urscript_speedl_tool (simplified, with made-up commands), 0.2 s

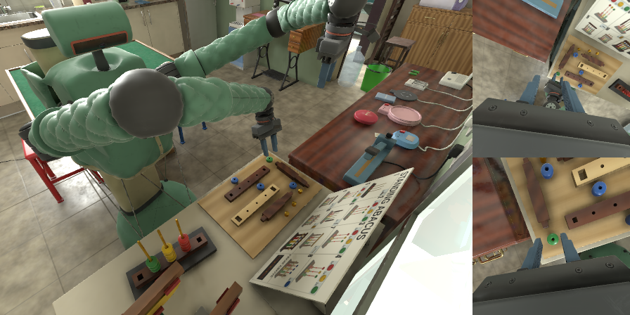R 137 610 660, 22 93 -31, -81 0 -58, 37. L 268 311 651, 0 100 0, -58 0 -81, 44. Camera 675, 0 70 71, 100 0 0

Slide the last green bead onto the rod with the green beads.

right: speedl(in_tool([-0.029, 0.005, 0.066, 0.00, 0.00, 0.00]), a=5)
right: rq_move(160)
left: speedl(in_tool([0.000, 0.000, 0.000, 0.00, 0.00, 0.00]), a=5)
left: rq_move(153)
